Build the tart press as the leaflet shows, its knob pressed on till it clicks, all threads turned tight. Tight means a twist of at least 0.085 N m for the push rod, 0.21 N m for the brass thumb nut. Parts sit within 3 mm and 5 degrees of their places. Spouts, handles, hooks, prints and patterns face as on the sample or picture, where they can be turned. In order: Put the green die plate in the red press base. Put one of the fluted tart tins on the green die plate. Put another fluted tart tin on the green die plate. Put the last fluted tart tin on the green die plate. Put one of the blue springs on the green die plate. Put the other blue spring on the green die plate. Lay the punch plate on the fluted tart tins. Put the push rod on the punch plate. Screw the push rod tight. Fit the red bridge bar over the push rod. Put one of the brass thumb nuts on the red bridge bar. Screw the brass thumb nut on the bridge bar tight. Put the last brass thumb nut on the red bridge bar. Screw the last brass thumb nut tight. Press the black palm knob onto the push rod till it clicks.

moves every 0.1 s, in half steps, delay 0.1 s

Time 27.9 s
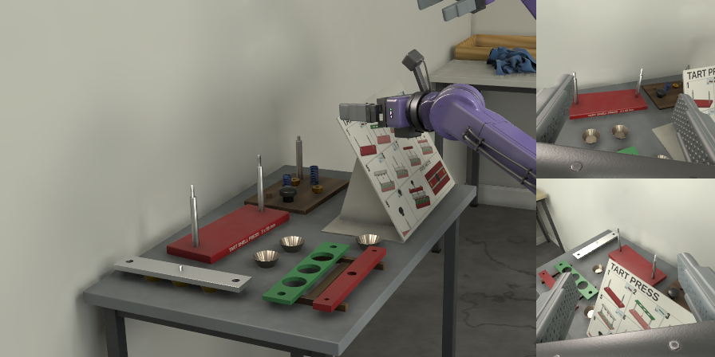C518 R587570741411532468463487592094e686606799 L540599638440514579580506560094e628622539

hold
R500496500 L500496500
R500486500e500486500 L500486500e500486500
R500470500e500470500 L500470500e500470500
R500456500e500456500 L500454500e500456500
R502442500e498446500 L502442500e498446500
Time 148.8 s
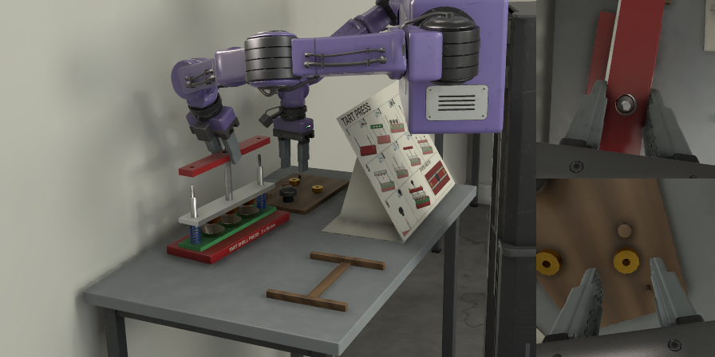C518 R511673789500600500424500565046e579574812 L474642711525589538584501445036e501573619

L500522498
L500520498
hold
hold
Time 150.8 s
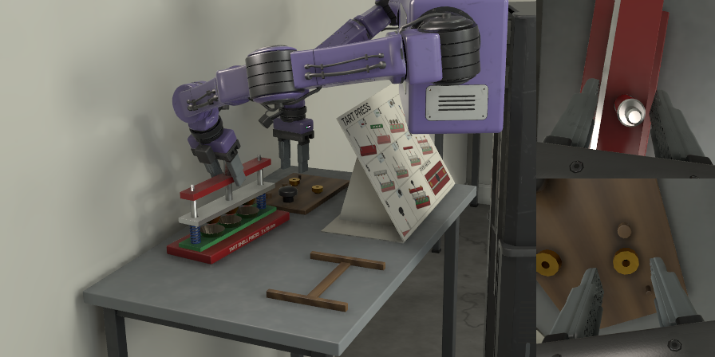C518 R511674789500600500424500565046e579574812 L475653711525589538583500445050e501579621

R498542500 L494456489500494502500
R500538500 L488462469498486502500
R500530498 L487468451498476502500
R502520498 L498476438498470502500
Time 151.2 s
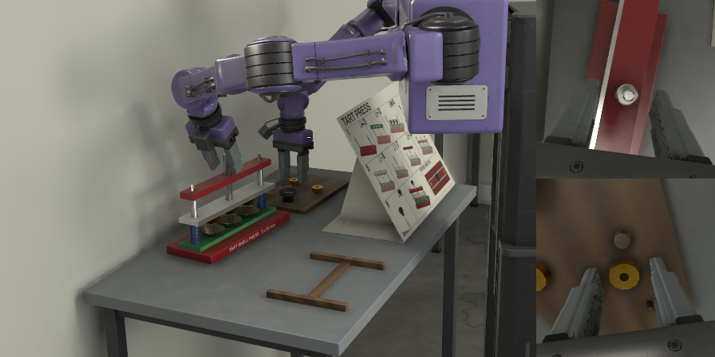C518 R511681789500600500424500565046e574574812 L473645708522589539586501449050e501574617

R500508498500500502460 L517484433498468502500
R500500500500500500460 L550496435498466500500
R500498500500500500471 L578504437500464500500
L597518439500462498500
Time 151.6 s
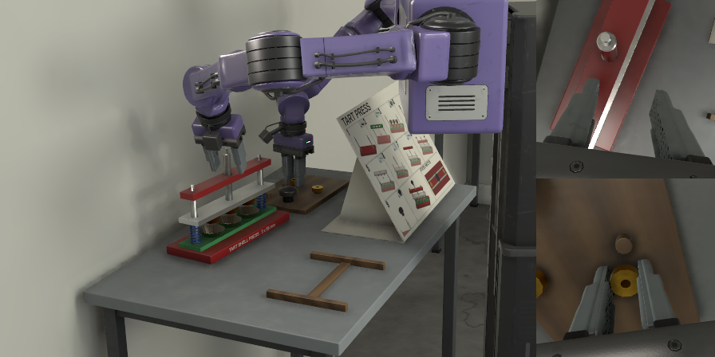C518 R511683789500600500424500565025e572575811 L477643697513590542595502467050e502570602

L602530436498462498500
L604540436498462498500
R500500500 L603542438498462498500
L601542440499462496500
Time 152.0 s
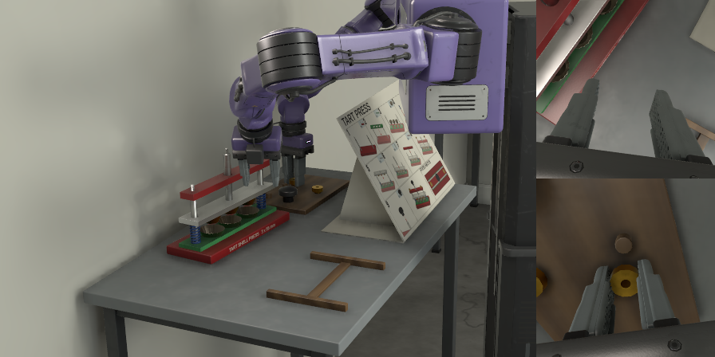C518 R511683789500600500424500565025e572575811 L494648686503590543599502490050e507567587

L594536445499464496500
L575530456500472498500
L554520468498480498500
L530512482498488498500
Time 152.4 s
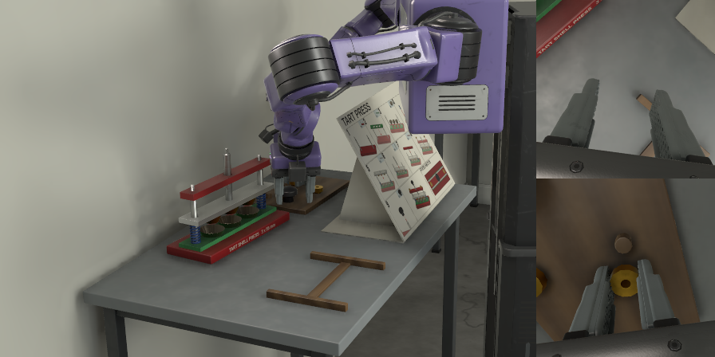C518 R511683789500600500424500565025e572575811 L510654677495590543600501510050e512569578

hold
L502502500500498500500
hold
L500500500
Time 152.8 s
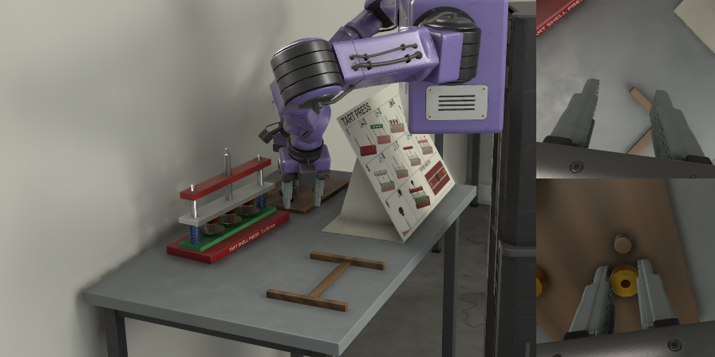C518 R511683789500600500424500565025e572575811 L512655675494591542599500514050e513570576

R500496500500498500500
R500484498500496500500
R499468494500492500500
R493450477500480500500
R484436458500464500500
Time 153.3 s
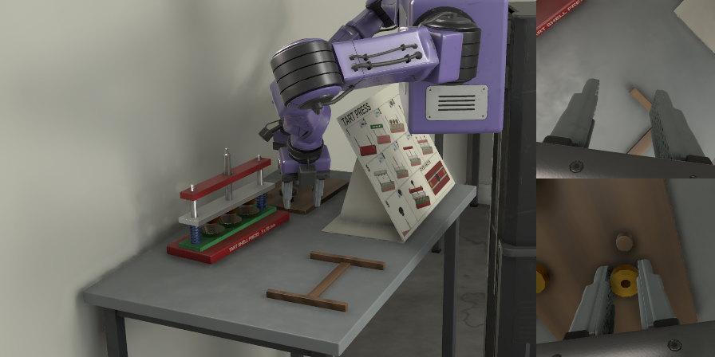C518 R511681789500600500423500564025e574574811 L512656675494591542599500514050e513570576

R473424431500448500500
R466416412500438500500e473488496
R462412398500430500500e456486490
R459412392500428500500e440482488
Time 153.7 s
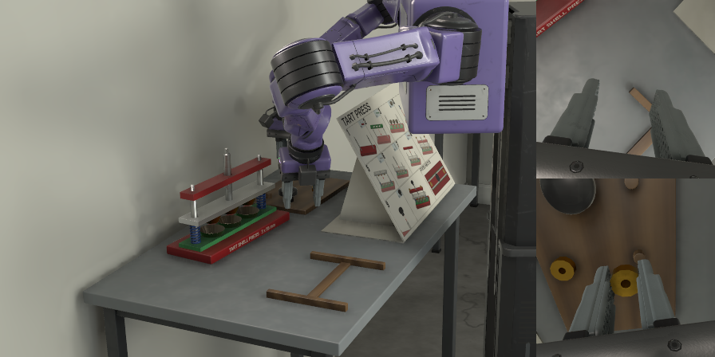C518 R507668779500600500409500541025e573572811 L512655675494591542599500514050e513570576

R459414389500426498500
R458416387500426498500
R458418387500428498500
R459420389498430500500
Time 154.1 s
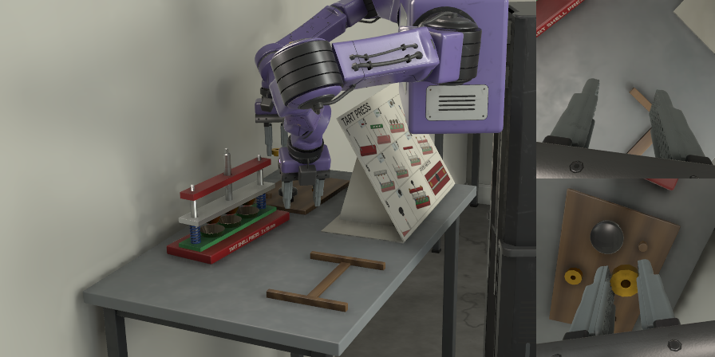C518 R500653760500600500400500497025e561568809 L512655675494591542599500514050e513570576

R462432396498436500500
R465446408498444500500
R475470431500456500500
R484488454500470500500
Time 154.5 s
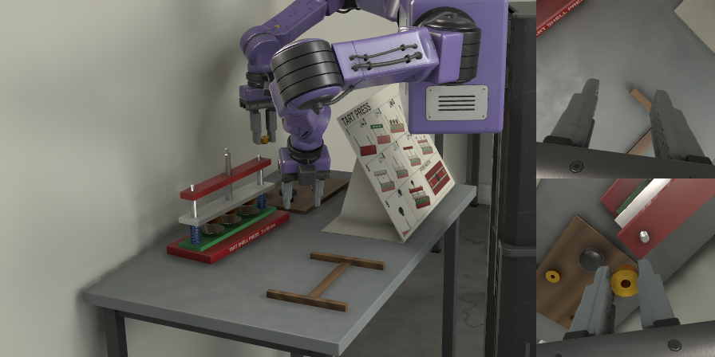C518 R493641742500600500409500459025e546561801 L512655675494591542599500514050e513570576

R491500475500484500500
hold
hold
hold
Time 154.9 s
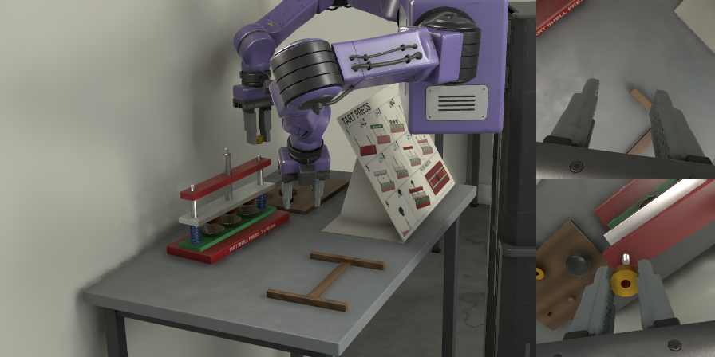C518 R491640735501600500415501447025e541559797 L512655675494591542599500514050e513570576

R502518500
R502534500
R502540500
R500534500498500500500e498520502
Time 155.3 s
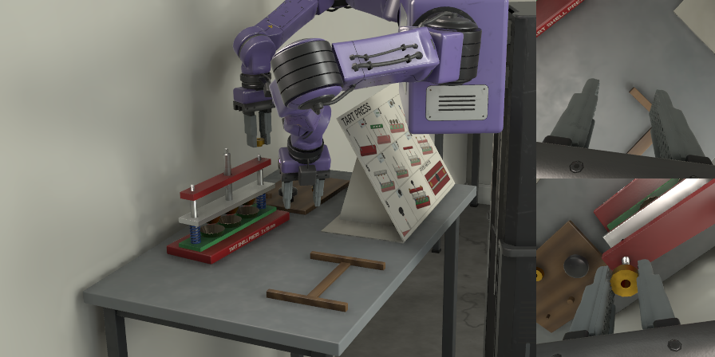C518 R491642735501600500415501447025e540560797 L512655675494591542599500514050e513570576

R500526500e501520504
R500522500e498516500
R500514500500500502500
hold
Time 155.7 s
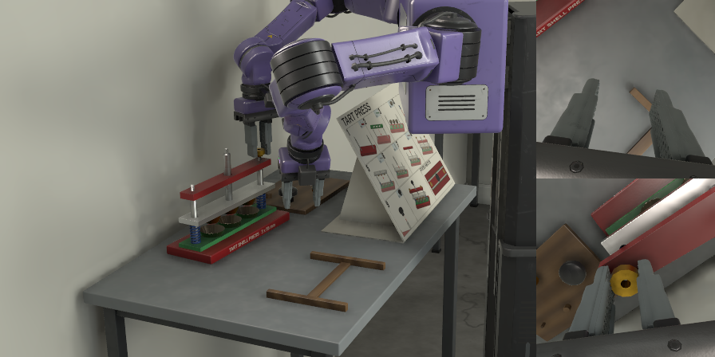C518 R491647735501600499415500447025e540564797 L512655675494591542599500514050e513570576

hold
hold
R500502500500542500500
R500502500500586500500
R500502500500618500500
